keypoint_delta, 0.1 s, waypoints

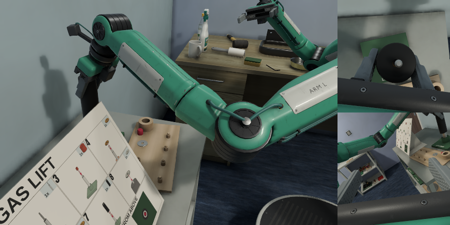R 341 201 1096, -48 7 -87, -82 31 48, 110. L -215 341 701, -43 87 25, 49 -1 87, 51. Camera 549, 2 50 86, 100 -4 0

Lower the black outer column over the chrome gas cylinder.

R500500500501500500500500500 L501501500504499510494499490
